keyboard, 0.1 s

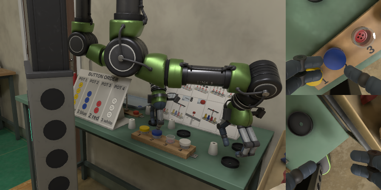R 277 334 610, 1 100 -5, 30 -5 -95, 49, tips 0 -34 130, 12 33 132, -12 33 132. L 68 367 846, 0 100 5, 13 5 -99, 30, tips 0 24 130, 12 -23 131, -12 -23 131. Base. Camera 429, 1 27 96, 100 -3 0

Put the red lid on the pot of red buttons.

L> z18
